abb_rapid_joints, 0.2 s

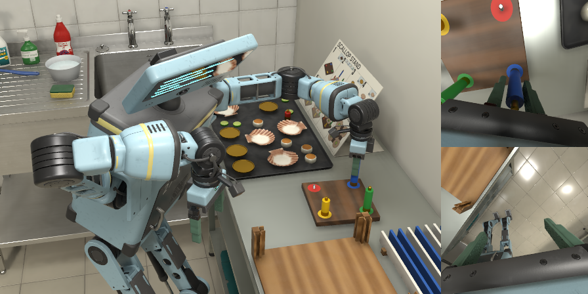R joints 13 134 32 124 137 -80 46, 333 -275 1190, 0 0 -100, 0 -100 0, 110. L joints 105 52 -81 84 86 -94 39, 551 359 989, 0 0 -100, -12 99 0, 32. Torso joints 455. Base. Camera 807 -1209 2092, -35 76 -55, 91 42 -1
T_ROB_R: MoveAbsJ [12.8,134.2,31.8,124.2,136.6,-80.1,45.8], vmax, fine, tool0;
T_ROB_R: g_MoveTo 110.0;
T_ROB_L: MoveAbsJ [105.1,52.0,-80.9,84.2,86.4,-94.3,39.0], vmax, fine, tool0;
T_ROB_L: g_MoveTo 32.5;
Set_torso [455.1];
Set_base [0.0,0.0,0.0];

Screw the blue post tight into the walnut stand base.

T_ROB_R: MoveAbsJ [12.7,134.2,31.8,124.2,136.6,-80.0,45.8], vmax, fine, tool0;
T_ROB_L: MoveAbsJ [104.9,52.0,-80.7,84.2,86.1,-94.4,66.5], vmax, fine, tool0;
Set_base [-0.1,0.1,0.0];
